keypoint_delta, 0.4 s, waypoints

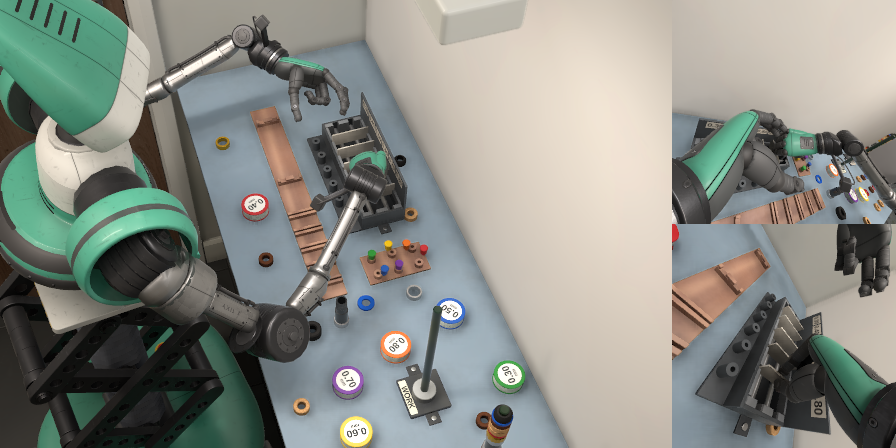R 75 1482 1193, 32 93 18, -25 -10 96, 0, tips 14 35 125, 17 52 126, 7 45 63, -10 42 56, -22 42 51. L -33 1327 1266, 25 33 -91, -96 -4 -28, 78, tips 15 0 125, 23 -93 125, 6 -93 125, -10 -40 66, -22 -39 59. Base. Camera 1540, 0 80 60, 100 0 0

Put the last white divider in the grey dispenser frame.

R494472490502501493497499509t500496500i498512501m500499506r500498507l500498506 L477504449509560531489566542t500493500i500504500m500504500r500499499l500500499 B500500500
